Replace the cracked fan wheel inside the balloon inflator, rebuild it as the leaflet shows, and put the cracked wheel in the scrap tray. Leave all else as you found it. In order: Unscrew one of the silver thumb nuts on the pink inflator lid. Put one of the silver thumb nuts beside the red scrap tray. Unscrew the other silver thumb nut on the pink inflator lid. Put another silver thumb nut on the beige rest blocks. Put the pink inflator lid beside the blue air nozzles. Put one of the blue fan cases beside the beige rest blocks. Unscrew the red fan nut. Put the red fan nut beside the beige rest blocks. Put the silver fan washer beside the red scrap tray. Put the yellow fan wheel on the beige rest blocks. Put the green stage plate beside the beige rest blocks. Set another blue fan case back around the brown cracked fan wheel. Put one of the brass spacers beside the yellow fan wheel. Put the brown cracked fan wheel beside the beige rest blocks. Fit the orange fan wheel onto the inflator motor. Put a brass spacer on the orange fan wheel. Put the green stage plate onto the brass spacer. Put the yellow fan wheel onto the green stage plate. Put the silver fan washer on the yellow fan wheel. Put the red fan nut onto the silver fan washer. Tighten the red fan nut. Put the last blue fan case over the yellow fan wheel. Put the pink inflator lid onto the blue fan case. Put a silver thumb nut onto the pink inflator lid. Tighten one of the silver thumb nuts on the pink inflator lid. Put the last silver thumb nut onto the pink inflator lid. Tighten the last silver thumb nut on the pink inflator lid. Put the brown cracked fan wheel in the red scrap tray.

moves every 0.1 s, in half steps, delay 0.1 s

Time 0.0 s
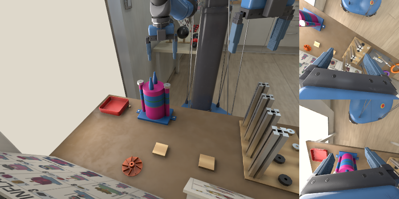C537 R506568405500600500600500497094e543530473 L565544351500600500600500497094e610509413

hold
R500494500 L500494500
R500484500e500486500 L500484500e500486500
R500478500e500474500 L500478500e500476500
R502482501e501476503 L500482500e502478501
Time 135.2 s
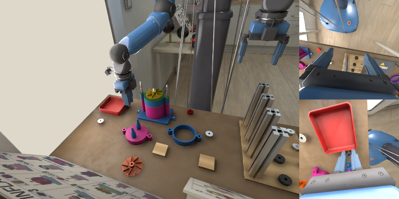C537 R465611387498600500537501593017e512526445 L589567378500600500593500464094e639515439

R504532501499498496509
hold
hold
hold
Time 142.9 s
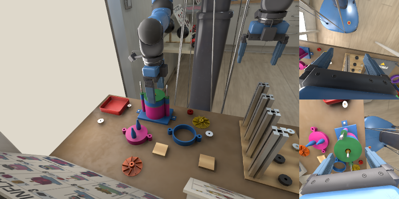C537 R496591371502600500536499593094e511526449 L588567377500600500593500464094e639515439

R491518501
R497514501
R500508500
hold
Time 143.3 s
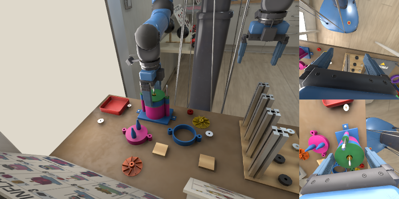C537 R494594371502600500536499593094e511526448 L588567377500600500593500464094e639515439

hold
R500500500500500500487
hold
hold
hold
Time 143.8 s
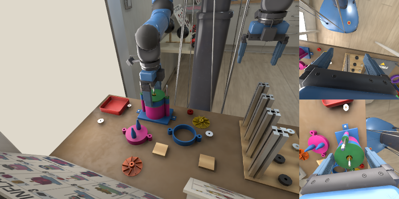C537 R495594371502600500536499593084e511526448 L588567377500600500593500464094e639515439

hold
hold
R500488500500500500497
R500474500
R500458500
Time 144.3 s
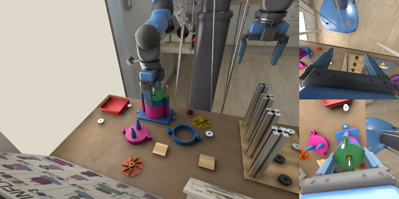C537 R495592371502600500536499593084e511526449 L588567377500600500593500464094e639515439

R500444500
R498436499
R501436498
R508454488
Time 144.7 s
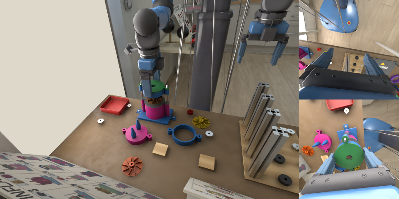C537 R494580371502600500536499593084e511526449 L588567377500600500593500464094e639515439

R519476475
R536488449
R551496424
R558510420
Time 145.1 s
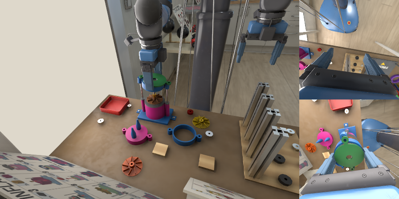C537 R499574365501600500536499593084e509527440 L587567378500600500593500464094e639515439

R560520421500500500500
R555536430
R547554440
R537568453
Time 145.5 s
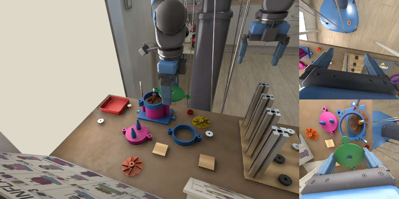C537 R512581348501600501536499593083e510525426 L588567377500600500593500464094e639515438

R530580461
R522590472
R517592480
R509588491
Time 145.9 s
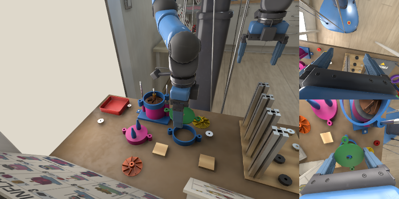C537 R518599340501600501536499593083e512523417 L588567377500600500593500464094e639515439

R503576497
R500558500
R499542502
R499534504
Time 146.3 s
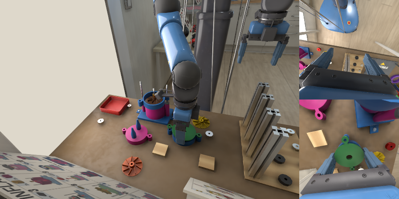C537 R519612339501600501536498593083e512520410 L588567377500600500593500464094e639515439

R499540504497500501511
hold
hold
hold
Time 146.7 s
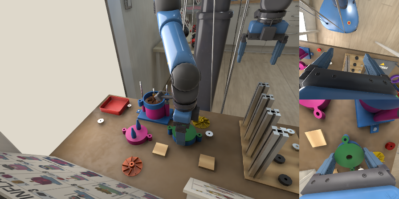C537 R519615340503600504536495593094e512520408 L588567378500600500593500464094e639515439

hold
hold
hold
hold
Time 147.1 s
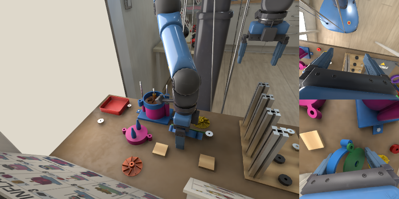C537 R519617339501600501536499593094e512520409 L588567377500600500593500464094e639515439

hold
R498498499499500502500
R497494497
R499490497
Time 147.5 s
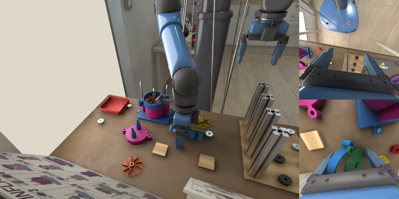C537 R519617339500600500536500593094e512521410 L588567377500600500593500464094e639515439

R499488497
R497488495
R496486492
R497486491
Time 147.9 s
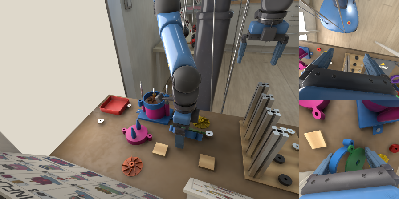C537 R518614338500600500536500593094e512521410 L588567377500600500593500464094e639515439

R497488491
R495490490
R495492490
R497494491
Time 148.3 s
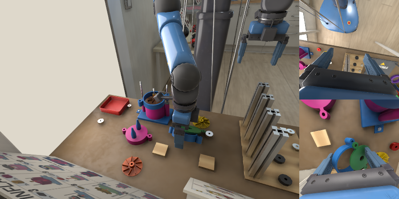C537 R517611336500600500536500593094e512520409 L588567377500600500593500464094e639515439

R499494491
R496496492
R496496492
R496496492
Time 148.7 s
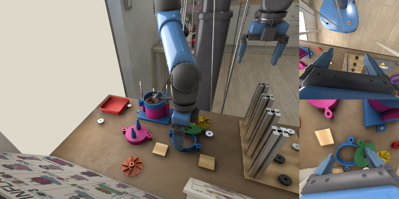C537 R517611334500600500536500593094e512519407 L588567377500600500593500464094e639515439

R498496493
R497498495
R497498495
R499496496
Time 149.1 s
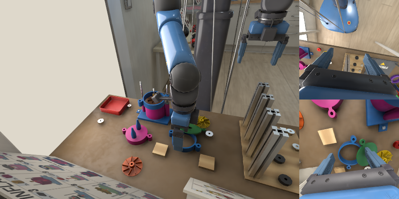C537 R516610333500600500536500593094e512519405 L588567377500600500593500464094e639515439

R499494497
R498490499
R499484502
R501478503
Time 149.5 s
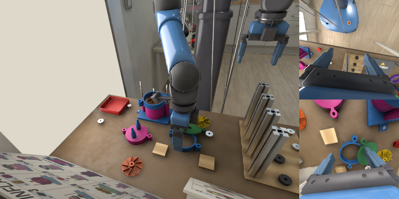C537 R516608332500600500536500593094e512519406 L588567377500600500593500464094e639515439

R503472505
R504472508
R503478509
R503488505
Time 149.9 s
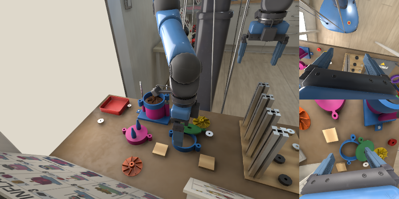C537 R517603334500600500536500593094e511521410 L588567377500600500593500464094e639515439

hold
R500500500
hold
hold
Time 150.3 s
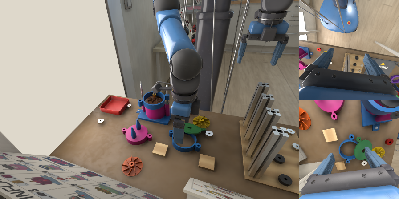C537 R517602334500600500536500593094e511521411 L588567377500600500593500464094e639515439

R499480502500488500500
R497456503500474500500
R493434508500468500500
R488420517500468500500
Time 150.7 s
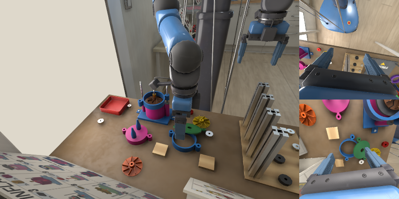C537 R516593335500600500521500598094e511522414 L588567377500600500593500464094e639515439

R477416532500468500500
R466420546500468500500
R456436561502468501500
R449456572502468501500
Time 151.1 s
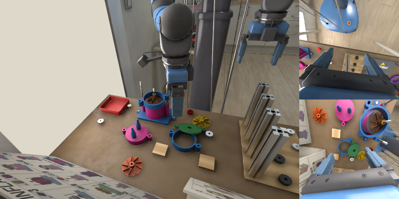C537 R509576344500600500496500600094e509525424 L588567377500600500593500464094e639515439

R442482578502468501500
R442508578502470501500
R453534565500482500500
R466552546
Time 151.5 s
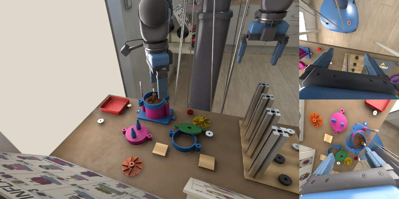C537 R497577360501600500476501597094e509527438 L588567377500600500593500464094e639515439

R481550525
R492536510501500503500
R497518503
hold
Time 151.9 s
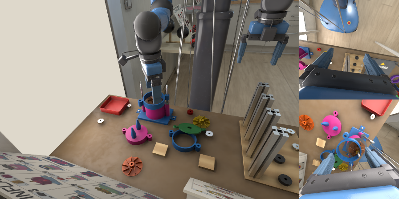C537 R495585363500600500476500597094e509527442 L588567377500600500593500464094e639515439

R500500500
hold
hold
R500518500500502500500
R501534498
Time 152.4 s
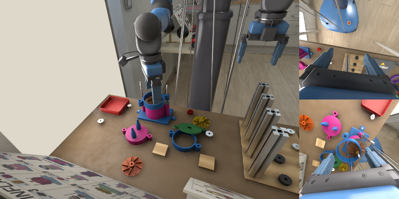C537 R495585363500600500476500597094e509527442 L588567377500600500593500464094e639515439

R501532498500502500500
R501520498
R500510500
hold
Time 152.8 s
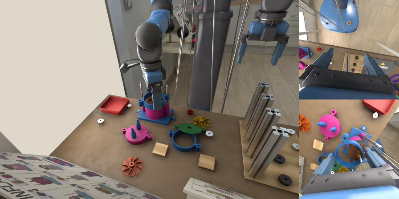C537 R495592363500600500478500597094e509527441 L588567377500600500593500464094e639515439

hold
R500498500500500500486
hold
hold
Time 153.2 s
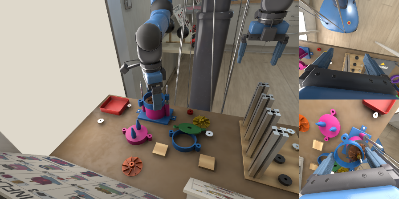C537 R495591363500600500478500597085e509527441 L588567377500600500593500464094e639515439

hold
hold
R500500500498500499495
hold
R500500500500500500500
